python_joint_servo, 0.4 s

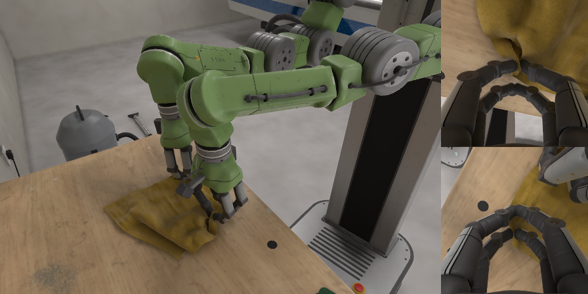R joints 2 29 55 24 129 146 96, 623 -184 918, -6 13 -99, 90 44 0, 0, tips 18 -2 147, 18 7 148, -18 6 147, -18 -8 147. L joints -25 70 5 19 141 120 -102, 641 -74 898, -8 0 -100, 6 -100 0, 0, tips 18 11 145, 18 -4 141, -18 -4 142, -18 5 142. Torso joints 649. Camera 943 247 1364, -56 -59 -58, -71 70 -3
right.servo_j([0.032, 0.514, 0.953, 0.426, 2.250, 2.553, 1.677])
right.gripper.move(0.000)
right.move_thumb(0.018, -0.002, 0.147)
right.move_index(0.018, 0.007, 0.148)
right.move_middle(-0.018, 0.006, 0.147)
right.move_ring(-0.018, -0.008, 0.147)
left.servo_j([-0.437, 1.218, 0.091, 0.325, 2.462, 2.099, -1.787])
left.gripper.move(0.000)
left.move_thumb(0.018, 0.011, 0.145)
left.move_index(0.018, -0.004, 0.141)
left.move_middle(-0.018, -0.004, 0.142)
left.move_ring(-0.018, 0.005, 0.142)
torso.move(0.649)

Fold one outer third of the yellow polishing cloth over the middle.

right.move_thumb(0.018, 0.029, 0.125)
right.move_index(0.018, -0.040, 0.112)
right.move_middle(-0.018, -0.036, 0.114)
right.move_ring(-0.018, 0.036, 0.114)
left.servo_j([-0.438, 1.207, 0.147, 0.311, 2.433, 2.148, -1.814])
left.move_thumb(0.018, -0.014, 0.129)
left.move_index(0.018, 0.025, 0.122)
left.move_middle(-0.018, 0.024, 0.122)
left.move_ring(-0.018, -0.024, 0.122)
